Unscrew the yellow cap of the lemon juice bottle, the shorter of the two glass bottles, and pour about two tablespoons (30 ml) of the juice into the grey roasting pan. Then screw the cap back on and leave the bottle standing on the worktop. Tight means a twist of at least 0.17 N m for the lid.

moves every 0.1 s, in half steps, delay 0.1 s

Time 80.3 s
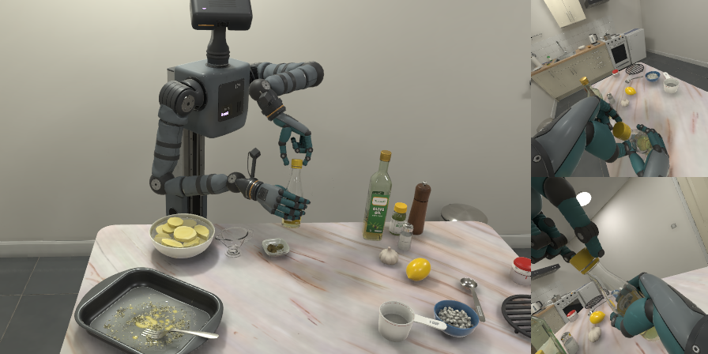C527 R535681572597526498507467406012t515530623i520561624m505554621r487564619l472575609e426694618 L527652580504594465400506504023t515480625i515428625m507457574r490460566l479461559e539610653

L499500503t500493500
Lt500490501
Ri500490498r501498499 Lt500489500i500499500
Lt500495498i500507499
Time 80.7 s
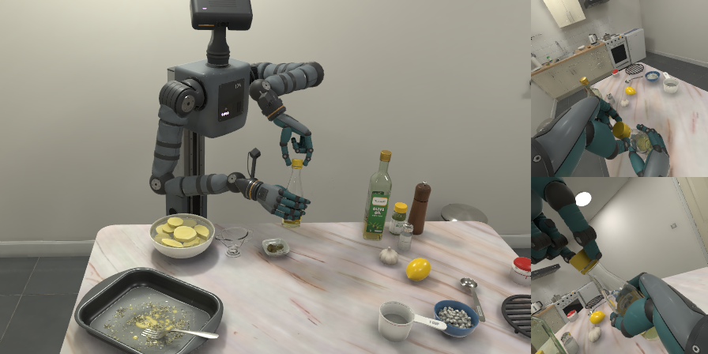C527 R535681572597526498507467406012t515530623i520561624m505554621r487564619l472575609e426694618 L528653580504594466400506505015t515472625i515428625m507457574r490460566l479461559e539610653

Lt501486494i502521495m500500498r500500498l500499498
Ri500488497 Lt503474489i505533489m500500497r500500497l501500497
Lt504469487i506533487m500500497l501500497
Lt503468487i503532487m500500497r500500497l501500497
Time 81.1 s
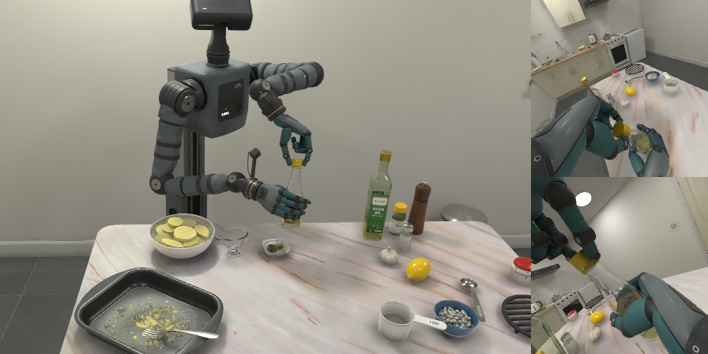C527 R535680572597526498507467406013t515530623i520562624m505554621r488564619l472575609e426694618 L528653580504594466400506505011t515471624i520432625m507457572r490460563l479461557e539610653

Lt505468486m500500497r500500497
Lt506467486m500500497l500500498
Lt506468486m500500497r500500497l500500498
hold
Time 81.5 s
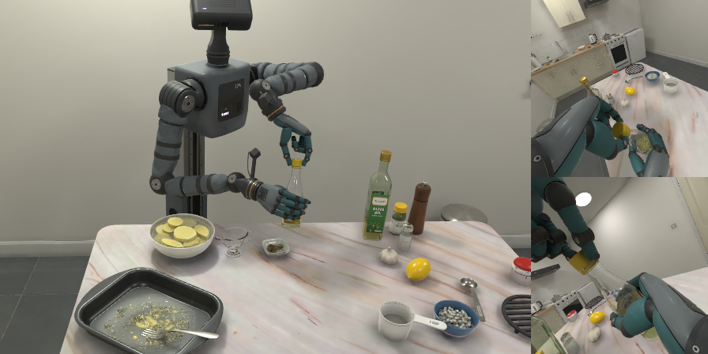C527 R535681572597526497506466406013t515530623i520562624m505554621r488564619l472575609e426694618 L528653580504594466400506505011t514470624i517432625m507457568r490460560l479461554e539610653

Lm500500497r500499497l500499498
hold
hold
Lm500499498r499499499l500499499
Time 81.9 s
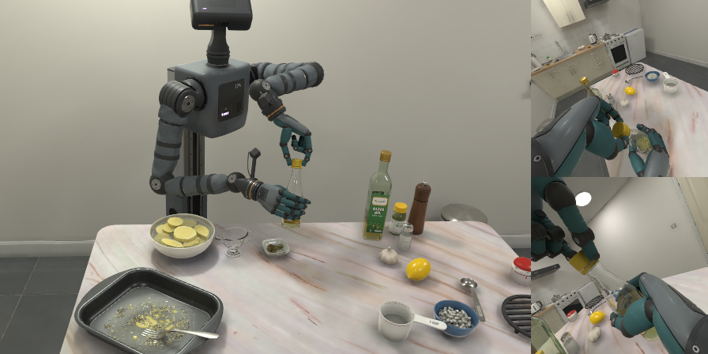C527 R535681572597526498507467406013t515530623i520562624m505554621r488564619l472575609e426694618 L528653580504594466400506505011t515470624i517432625m507456565r491459557l479460552e539610653

hold
hold
Lt506469487m500499499r500498499l500499499
Ri500488497m500498499r500499500
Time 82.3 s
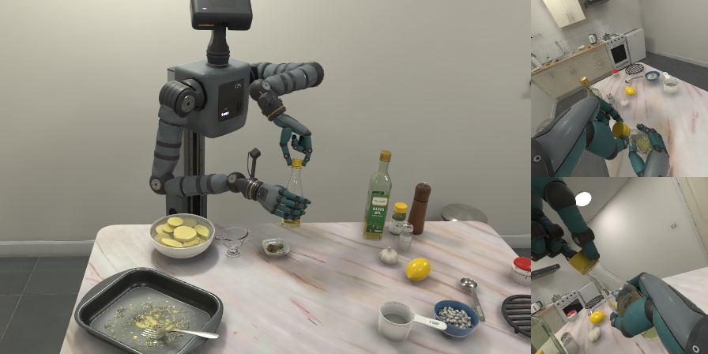C527 R535680572597526498507467406013t515530623i520562624m505554621r488564619l472575609e426694618 L528653580504594466400506505011t515470624i517432625m507455563r490459557l478459551e539610653

hold
hold
hold
hold
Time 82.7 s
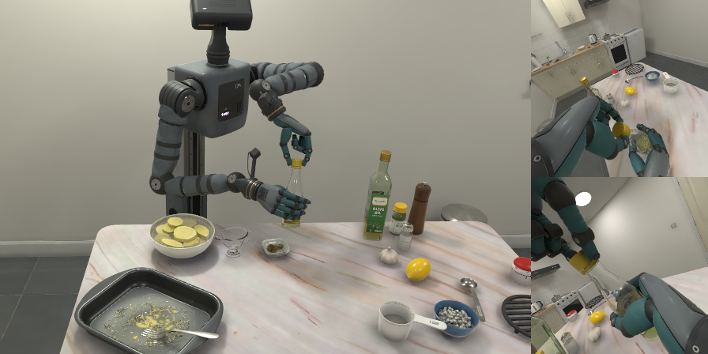C527 R535681572597526498507467406013t515530623i520562624m505554620r488564620l472575609e426694618 L528653580504594466400506505012t515470624i517432625m507455562r490457556l478458551e539610653

hold
hold
hold
hold
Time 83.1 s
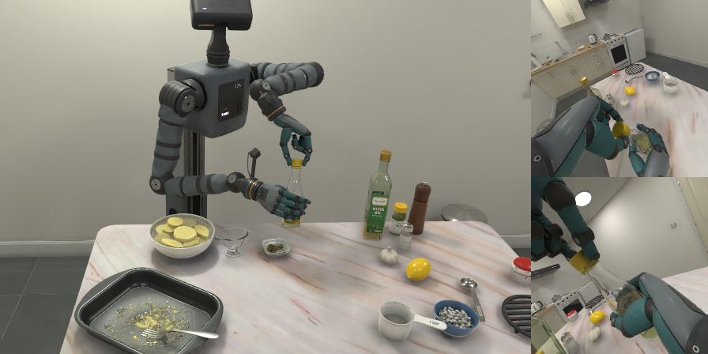C527 R535681572597526498507467406013t515530623i521562624m505554620r488564620l472575609e426694618 L528653580504594466400506505012t515470624i517432625m507455562r490457556l478458551e539610653

hold
hold
Lt507469487
hold
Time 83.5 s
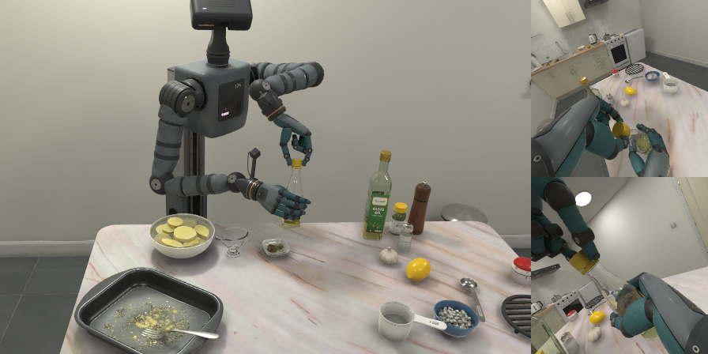C527 R535681572597526498507467406013t515530623i521562624m505554620r488564620l472575609e426694618 L528653580504594466400506505012t515470624i517432625m507455562r490457556l478458551e539610653

hold
hold
hold
hold
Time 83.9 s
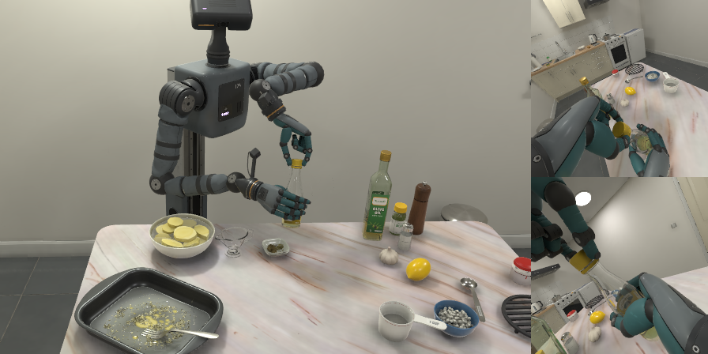C527 R535681572597526498507467406013t515530623i520562624m505554620r488564620l472575609e426694618 L528653580504594466400506505012t517471624i517432625m507455562r490457556l478458551e539610653

hold
hold
hold
hold
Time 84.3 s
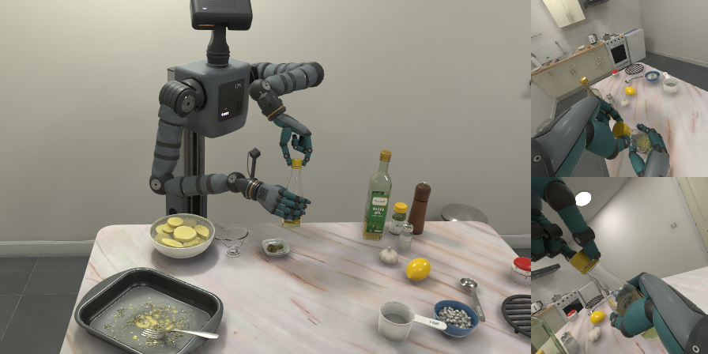C527 R535681572597526498507467406013t515530623i520562624m505554620r488564620l472575609e426694617 L528653580504594466400506505012t517471624i517432625m507455562r490457556l478458551e539610653

hold
hold
hold
L499498503498518494500
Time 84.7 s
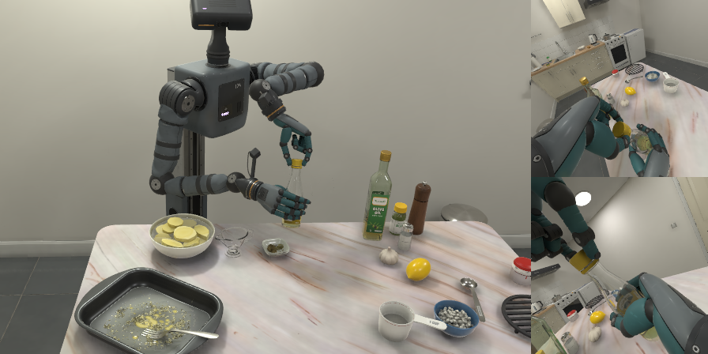C527 R535681572597526498507467406013t515530623i520562624m505554620r488564620l472575609e426694617 L528653580504594466400506505012t517471624i517432625m507455562r490457556l478458551e539610653

L501498504501536487500
L502498506501552480500
L501498504502566474500
L499498503504572473500e541496552
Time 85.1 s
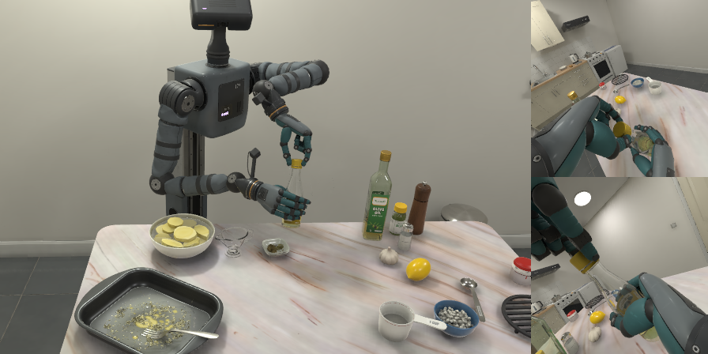C527 R535681572597526498507467406013t516530623i520562624m505554620r488564620l472574609e426694617 L528653580504594465408517536012t520471624i517432625m507455562r490457556l478458551e544609658

L499498503501574473500t501469487
L499498503501572473500
L499500503502572474500e531504554
Rt502523492i500489497m500499499l500497500 L498498504502574474500
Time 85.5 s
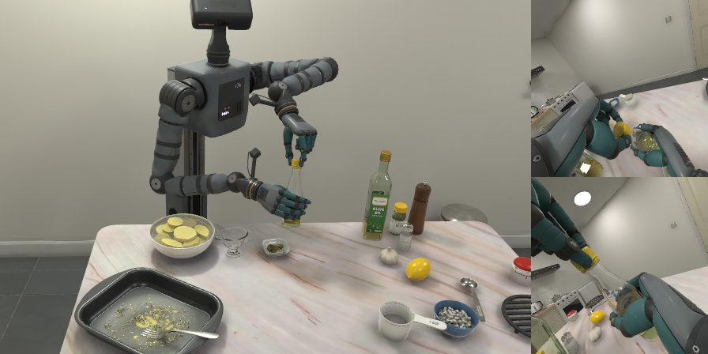C527 R535681572597526498507467406013t516530623i520562624m505554620r488564620l472574609e426693618 L528653580504594466447531579012t520471624i517433625m507455562r490457556l478458551e552610669

L498498504501572473500
L499498503500558478500t500468487
L499498503502544484500
L497498502501524490500e499486510
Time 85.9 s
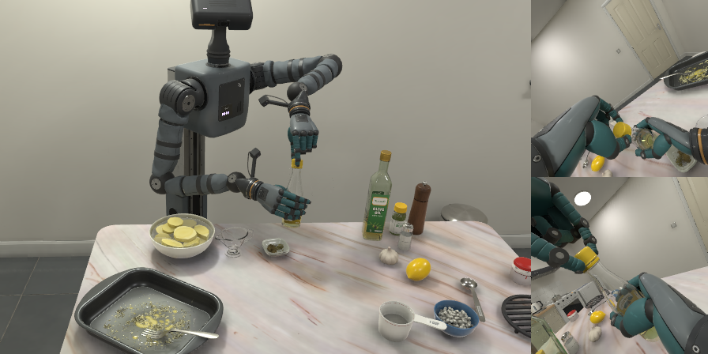C527 R536681572597526498507467406012t516531622i520562624m505554620r488564620l472574609e426693618 L528653580504594466495535594012t519471624i517433625m507455562r490457556l478458551e557609679

Rt501522493i500488497 L497498502
L497498502500502500500
hold
hold
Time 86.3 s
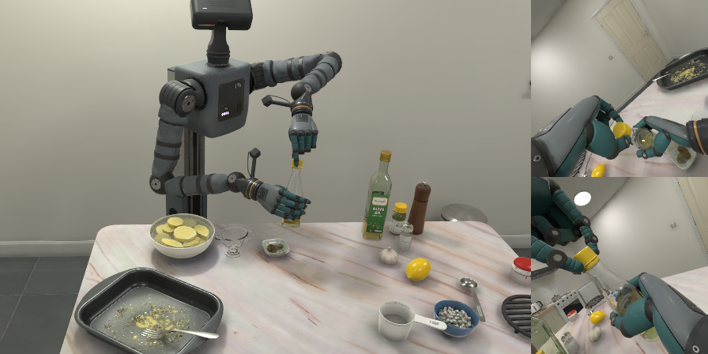C527 R535680572597526498507467406012t516531622i521562624m505554620r488564619l472574609e426693618 L528653580504594465503534594012t519471624i517433625m507455562r490457556l478458551e556607680

hold
Lt500468487
hold
L497498502
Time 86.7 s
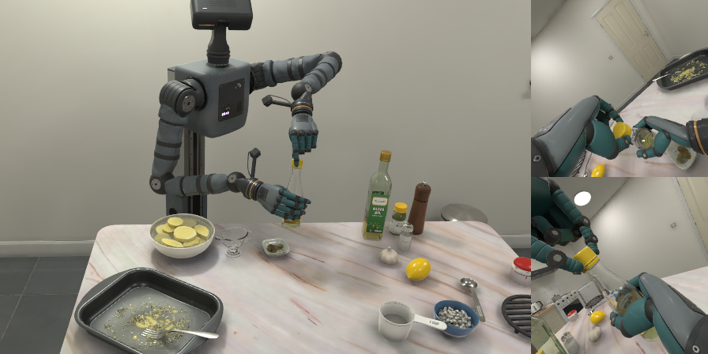C527 R535680572597526498507467406012t516531622i521562624m505554620r488564619l472574609e426693618 L528653580504594465503534594012t518471624i517433625m507455562r490457556l478458551e556607680

hold
hold
hold
L497498502499510496500
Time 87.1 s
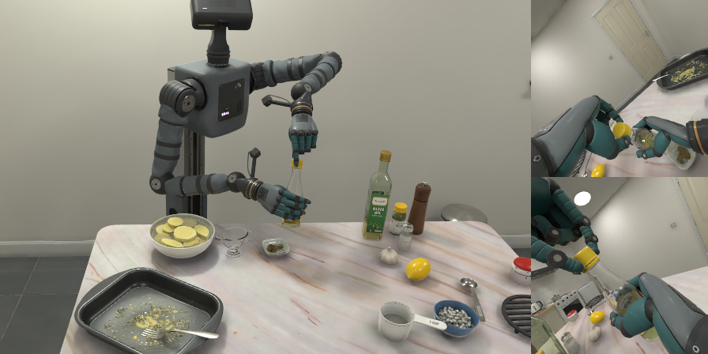C527 R535680572597526498507467406012t516531622i521562624m505554620r488564619l472574609e426693617 L528653580504594465503534594012t518471624i517433625m507455562r490457556l478458551e556607680

L497498502502522492500
Rt500522493i500490498m500499500l501497500 L498498501501534487500
L497500502500540486500
L499498503502542484500
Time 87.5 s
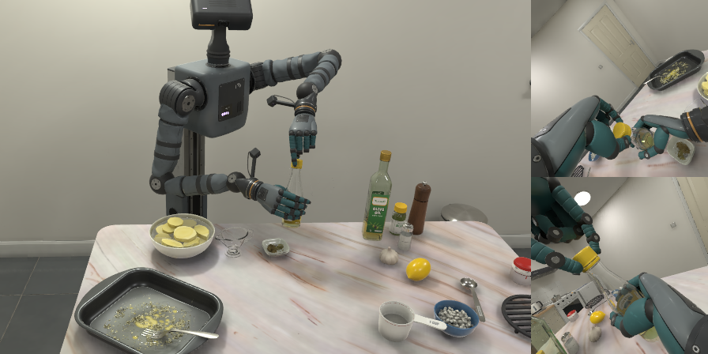C527 R535680572597526498507467406012t516531622i521563624m505554620r488564620l473574609e426693618 L528653580504594466523533592013t519472624i517433625m507455562r490457556l478458551e556606680

Ri500487497 L499498503501544483500t498468487i504531487
L497498502501546483500
L497498502501546483500
Ri500488497l500498500 L495498503500542486500t493468487
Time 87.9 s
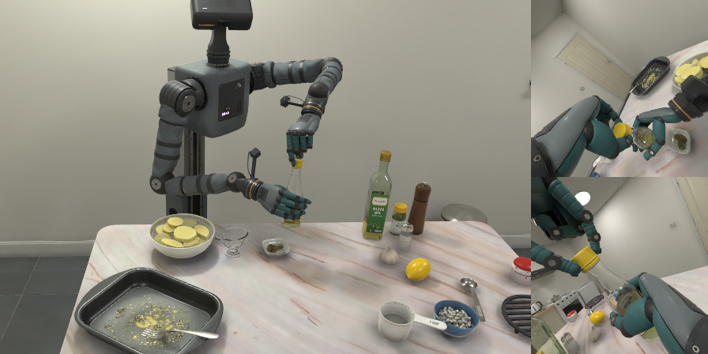C527 R535680572597526498506468406012t516531622i521563625m505554621r488564620l473574609e426694618 L528652580504594465555527579013t523472624i515434625m507455562r490457556l478458551e557612679

L493500504501532487500
L496500505502520492500
L496498505t492467486
hold
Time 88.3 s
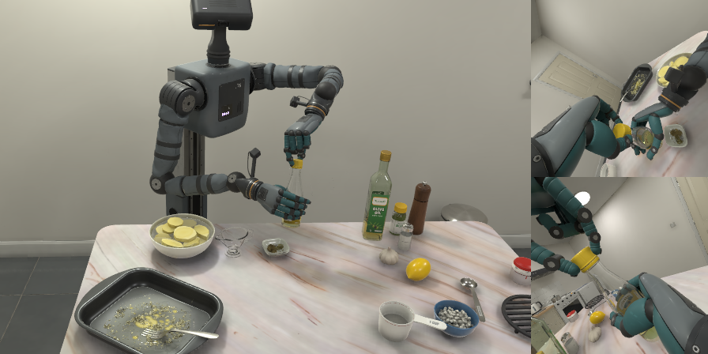C527 R535680572597526498506468406012t516531622i521563624m505554621r488564620l473574609e426694618 L528653580503594465571522567012t522472624i515435624m507455562r490457556l478458551e557618675

hold
Lt492468486i506530486
L498498501500496500500t490473489i505526489
L498498501499482506500t489478492i504522492
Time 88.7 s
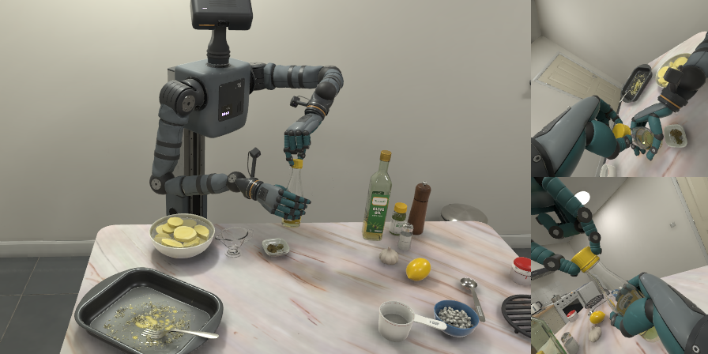C527 R535680572597526498506468406012t516531622i521563624m505554621r488564620l473574609e426693618 L527653580503594465571522567012t520472624i515435624m507455562r490457556l478458551e557618675

L498498504498476508500t495486496i502513496
Rt496522493m500498499r500500501l499498500 L498498504498486504500t502497500i498502500
Lt507501500i498495501e498490501
Lt506500500i498494501
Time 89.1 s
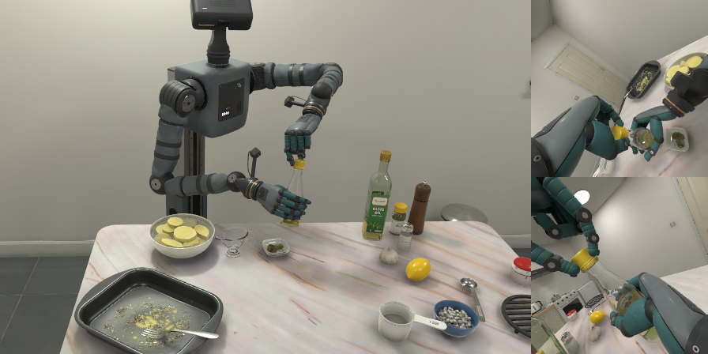C527 R535681572597526498507468405012t515532622i521564625m505553620r488564620l472574609e426693617 L527653580503594465561526575013t516474625i517438624m507455562r490457556l478458551e558616678

Rt499521493i500485496m500499499r500499500 Lt503500499i499494500
Lt500499499
Lt497506499i500492500m500501503r500502502l500501502
Rt502521493i499487497r500498500 Lt494508499i499490501m500502507r500501504l500501503
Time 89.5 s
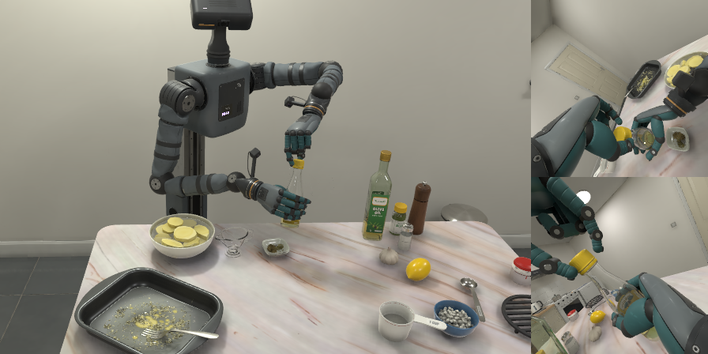C527 R535681572597526498507468406011t513531622i522562624m505553620r488563620l472575609e426693617 L527653580504594465561526575020t522479625i515431624m507455562r490457556l478458551e558615678

Lt493508499i500492501m500501508r500503504l501502506
Lt492505500m500501507r500501506l500501504
Lt496501500m499500505r500500504
Rt504522493r500498499 Lt500498500r500500504l500500502
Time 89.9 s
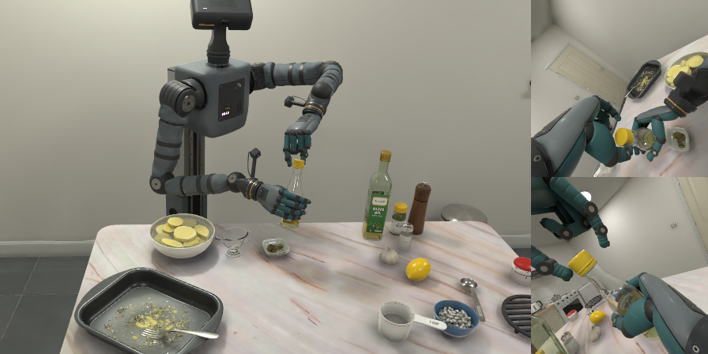C527 R535681572597526498507467406012t512531622i521562624m505553620r488562621l472575609e426693618 L527652580504593465561526575033t514488624i515422625m507457571r490460562l478460556e557614678

L499496506t502499500i500497500
L498486508m500500501r500500502
L497472514r500500502l501500501
Rt504523493m500500501 L496460519l501500501
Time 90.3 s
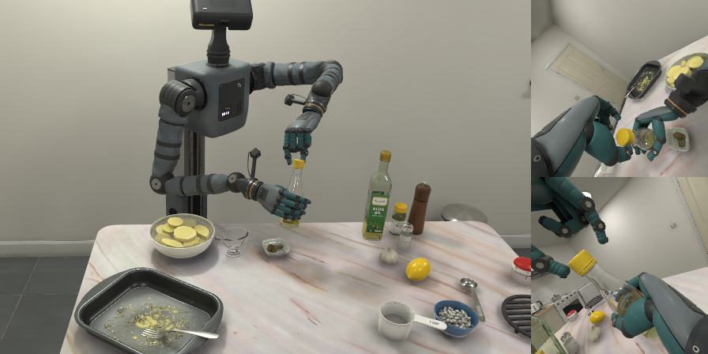C527 R535681572597526498507467406012t513531622i521562624m505553620r488562620l472575609e426693618 L527650580504594465561526575033t515486624i515420625m506457574r490460565l478460558e558614678

L498462518
L499478510l500501501
hold
hold
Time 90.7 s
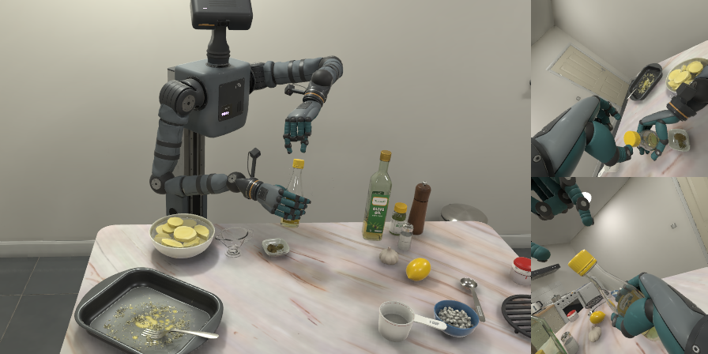C527 R535681572597526498507467406012t513531622i521562624m505554621r488562620l472575609e426693618 L527644583504594465561526575033t515487624i515420625m506457574r490460566l479461559e558611680

Rt505523493m500500499 L498500504
hold
hold
hold
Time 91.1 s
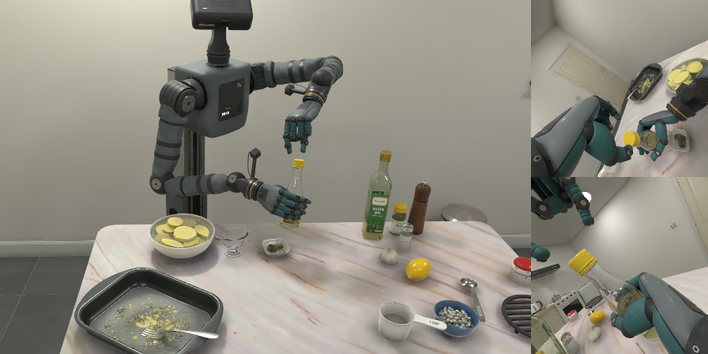C527 R536681572597526498507467406012t514530622i521562624m505554620r488561620l472575609e426693618 L527644583504594465561526575033t515487624i515420625m506457574r490460566l478461559e558611680

Rt506524492m500502502l500497500
hold
hold
hold
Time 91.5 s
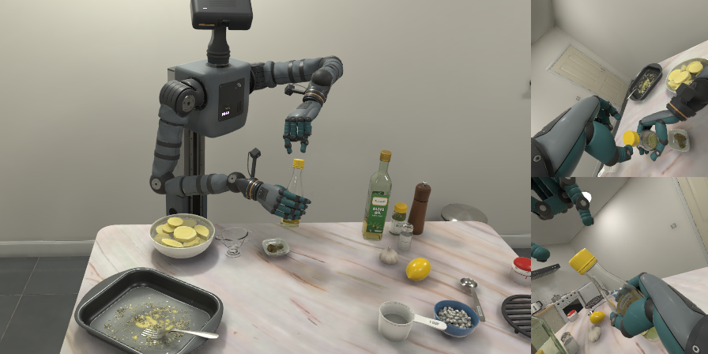C527 R535681572597526498507467406013t516531622i521562624m505555622r488561620l472574609e426693618 L527644583504594465561526575033t515487624i515420625m506457574r490460566l478461559e558611680

hold
hold
Rt503523493i499489497r500498499
hold
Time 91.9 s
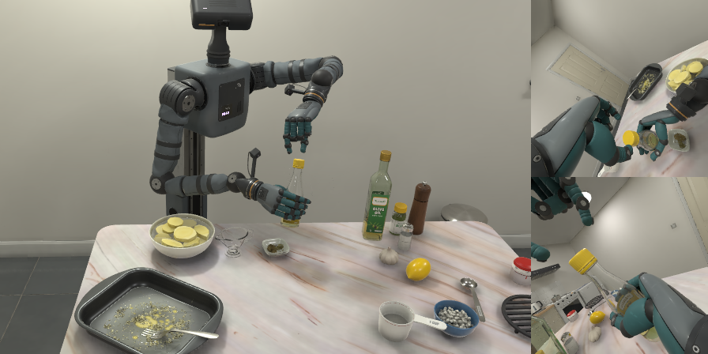C527 R535681572597526498507467406013t516531622i521562624m505555622r488561620l473574609e426693618 L527644583504594465561526575033t515487624i515420625m506457574r490460566l478461559e558611680

hold
hold
hold
hold
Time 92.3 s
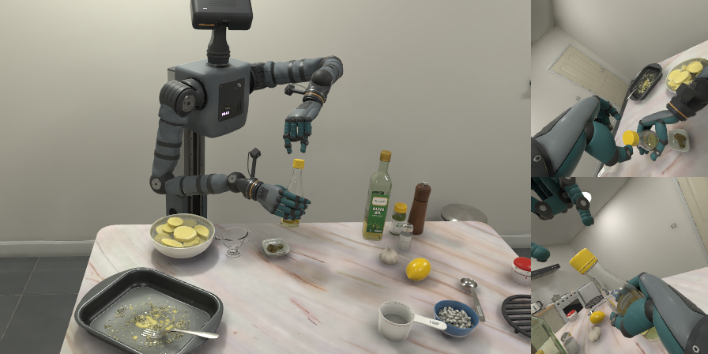C527 R535681572597526498507467406013t515531622i520562624m505555622r487561620l472574609e426693618 L527644583504594465561526575033t515487624i515420625m506457574r490460566l478461559e558611680

hold
hold
hold
hold
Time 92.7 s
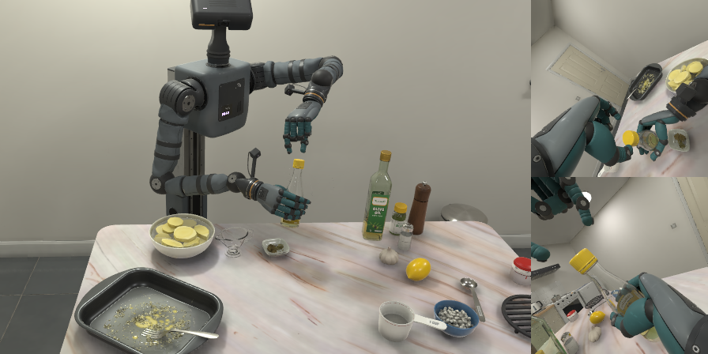C527 R535681572597526498507467406013t515531622i520562624m505555622r487561620l472574609e426693618 L527644583504594465561526575033t515487624i515420625m506457574r490460566l478461559e558611680

hold
hold
hold
hold
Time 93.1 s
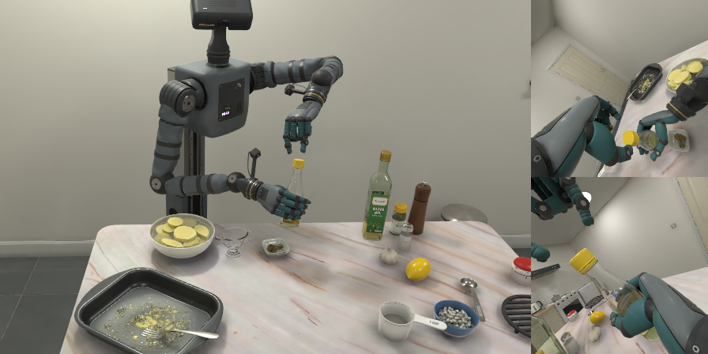C527 R535681572597526498507467406013t515531622i520562624m505555622r487561620l472574609e426693618 L527644583504594465561526575033t515487624i515420625m506457574r490460566l478461559e558611680

hold
hold
hold
hold
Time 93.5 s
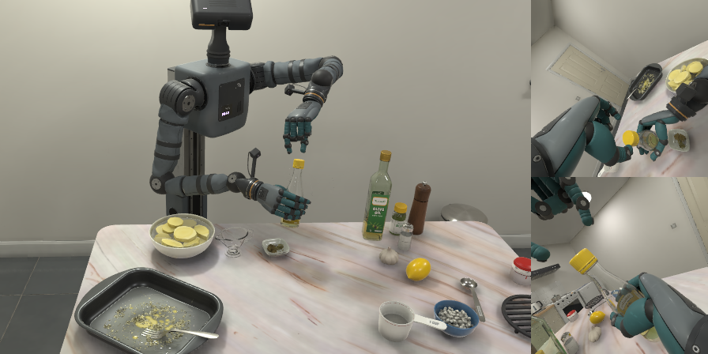C527 R535681572597526498507467406013t515531622i520562624m505555622r487561620l472574609e426693618 L527644583504594465561526575033t515487624i515420625m506457574r490460566l478461559e558611680

hold
hold
hold
hold
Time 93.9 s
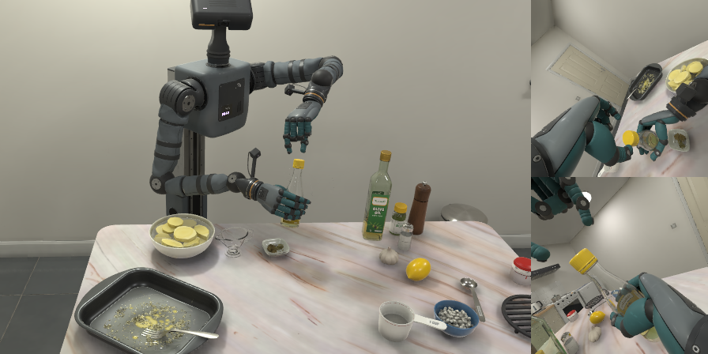C527 R535681572597526498507467406013t515531622i520562624m505555622r487561620l472574609e426693618 L527644583504594465561526575033t515487624i515420625m506457574r490460566l478461559e558611680

hold
hold
hold
hold
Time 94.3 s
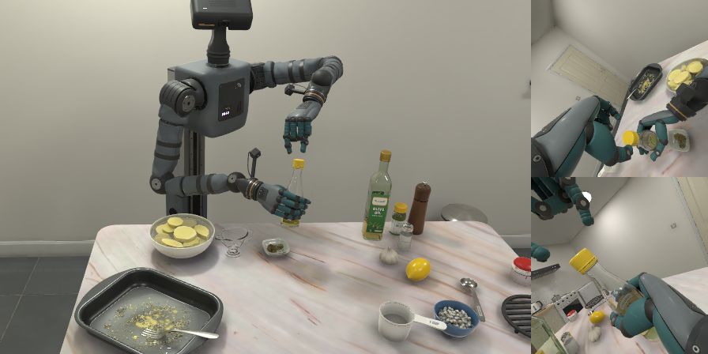C527 R535681572597526498507467406013t515531622i520562624m505555622r487561620l472574609e426693618 L527644583504594465561526575033t515487624i515420625m506457574r490460566l478461559e558611680

hold
hold
hold
hold
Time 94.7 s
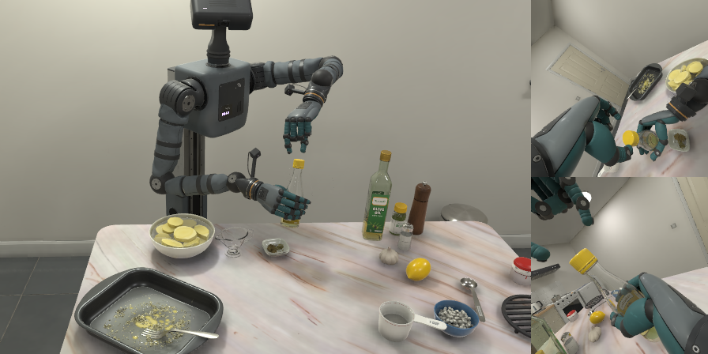C527 R535681572597526498507467406013t515531622i520562624m505555622r487561620l472574609e426693618 L527644583504594465561526575033t515487624i515420625m506457574r490460566l478461559e558611680

hold
hold
hold
hold
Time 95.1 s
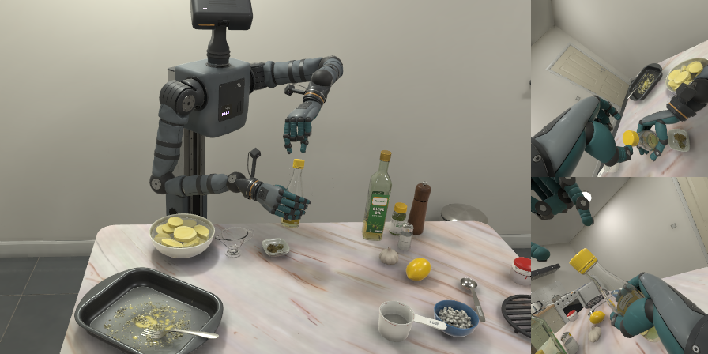C527 R535681572597526498507467406013t515531622i520562624m505555622r487561620l472574609e426693618 L527644583504594465561526575033t515487624i515420625m506457574r490460566l478461559e558611680

hold
hold
hold
hold
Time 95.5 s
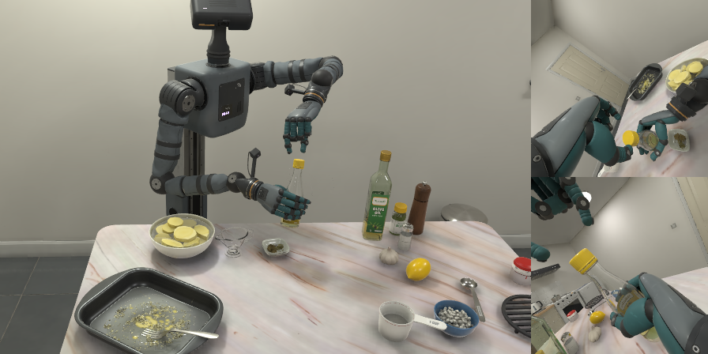C527 R535681572597526498507467406013t515531622i520562624m505555622r487561620l472574609e426693618 L527644583504594465561526575033t515487624i515420625m506457574r490460566l478461559e558611680

hold
hold
hold
hold
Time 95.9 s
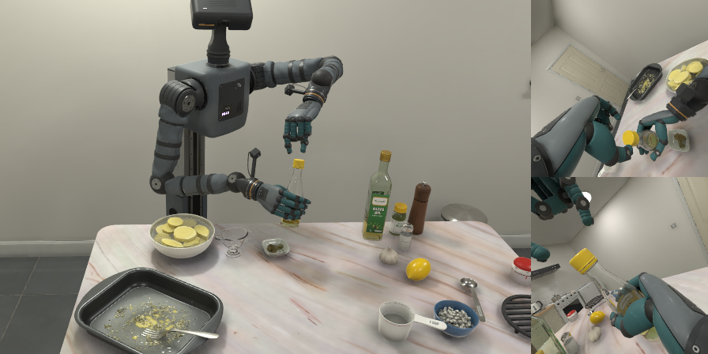C527 R535681572597526498507467406013t515531622i520562624m505555622r487561620l472574609e426693618 L527644583504594465561526575033t515487624i515420625m506457574r490460566l478461559e558611680

hold
hold
Rt502523493i500488497r501498499
hold
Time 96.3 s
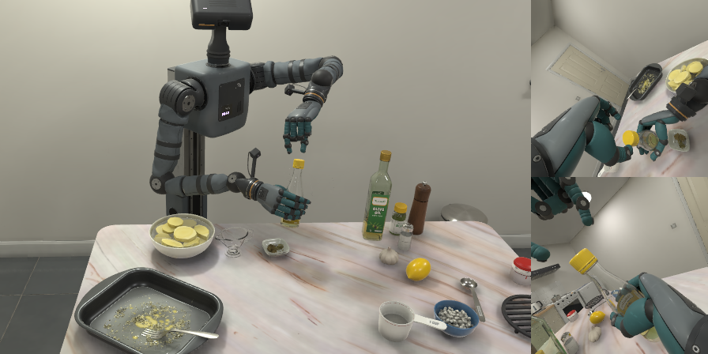C527 R535681572597526498507467406013t515531622i520562624m505555622r487561620l472574609e426693618 L527644583504594465561526575033t515487624i515420625m506457574r490460566l478461559e558611680

hold
hold
hold
hold
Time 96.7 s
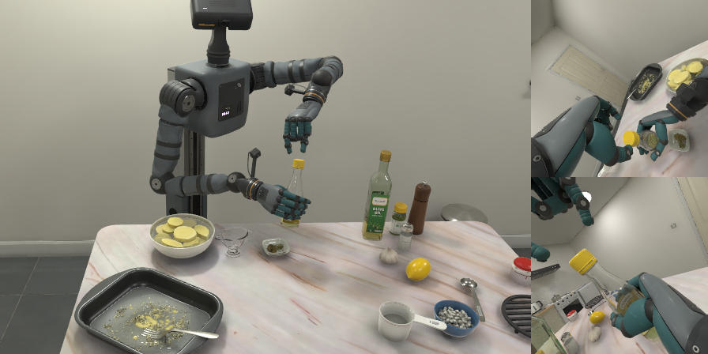C527 R535681572597526498507467406013t515531622i521562624m505555622r488561619l472574609e426693618 L527644583504594465561526575033t515487624i515420625m506457574r490460566l478461559e558611680

hold
hold
hold
hold
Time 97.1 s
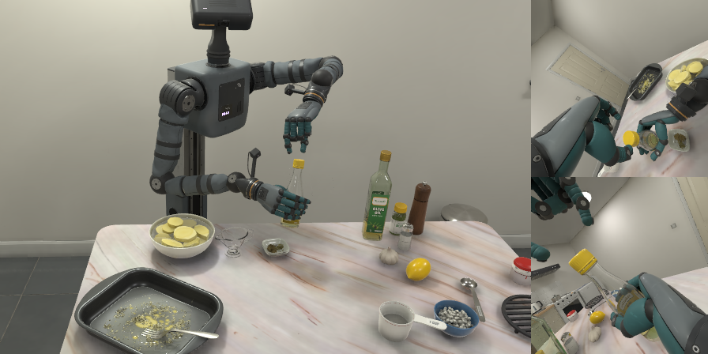C527 R535681572597526498507467406013t515531622i521562624m505555622r488561619l472574609e426693618 L527644583504594465561526575033t515487624i515420625m506457574r490460566l478461559e558611680

hold
Rt504523493r500498499
hold
hold
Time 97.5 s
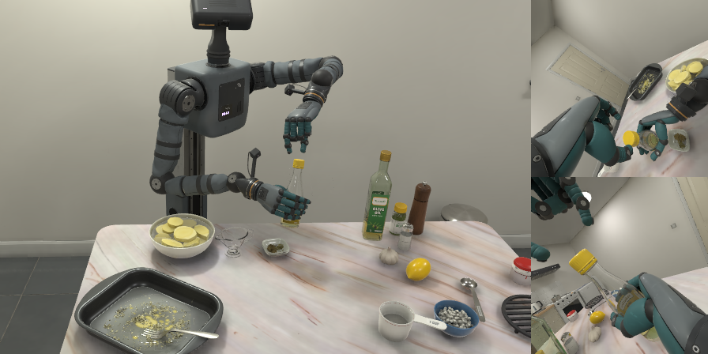C527 R535681572597526498507467406013t515531622i521562624m505555622r488561619l472574609e426693618 L527644583504594465561526575033t515487624i515420625m506457574r490460566l478461559e558611680

hold
hold
hold
hold
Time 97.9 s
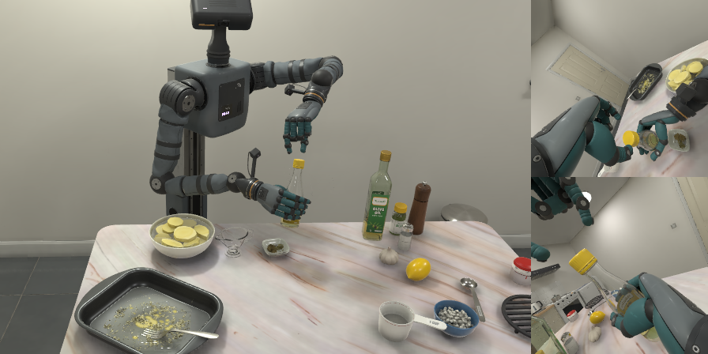C527 R535681572597526498507467406013t515531622i521562624m505555622r488561619l472574609e426693618 L527644583504594465561526575033t515487624i515420625m506457574r490460566l478461559e558611680

hold
hold
hold
hold
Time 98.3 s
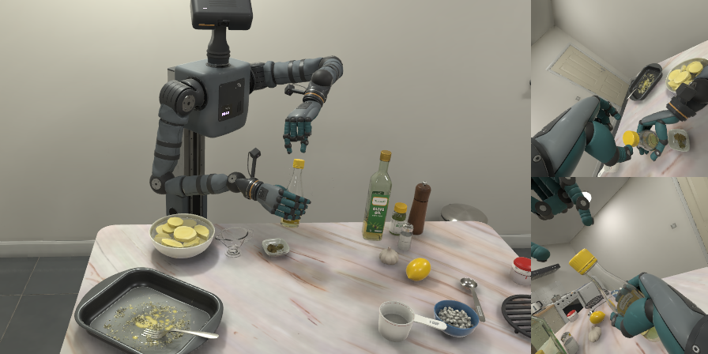C527 R535681572597526498507467406013t515531622i521562624m505555622r488561619l472574609e426693618 L527644583504594465561526575033t515487624i515420625m506457574r490460566l478461559e558611680

hold
hold
hold
hold
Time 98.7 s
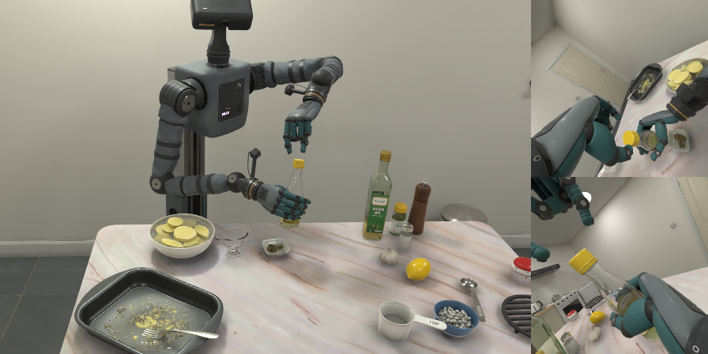C527 R535681572597526498507467406013t515531622i521562624m505555622r488561619l472574609e426693618 L527644583504594465561526575033t515487624i515420625m506457574r490460566l478461559e558611680

hold
hold
hold
hold
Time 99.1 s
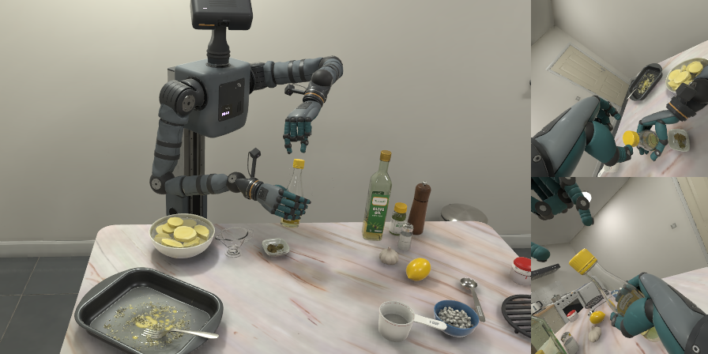C527 R535681572597526498507467406013t515531622i521562624m505555622r488561619l472574609e426693618 L527644583504594465561526575033t515487624i515420625m506457574r490460566l478461559e558611680

hold
hold
hold
hold
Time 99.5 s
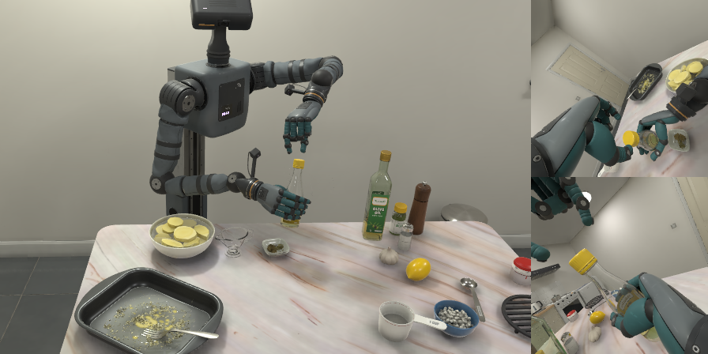C527 R535681572597526498507467406013t515531622i521562624m505555622r488561619l472574609e426693618 L527644583504594465561526575033t515487624i515420625m506457574r490460566l478461559e558611680

R502498503 Lt500501500
R525494505509502499500 L499492506t500505500i500495500
R550490507519504499500 L498486508
R572488510526506500500e577500471 L499480510
